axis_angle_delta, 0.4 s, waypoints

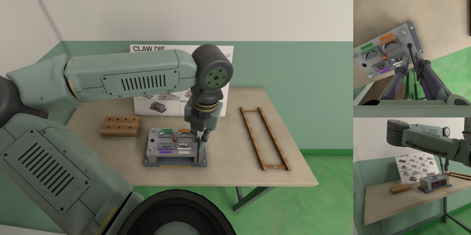R 500 -69 136, -1 -2 -100, -39 -92 2, 16. Base. Head 0 49. Camera 234 0 544, 66 0 -76, 0 -100 0

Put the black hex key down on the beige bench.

position: 0.8 -0.1 -1.2; rotation: 0.08 -0.06 0.99 13.6
base: 0.0 0.0 0.0
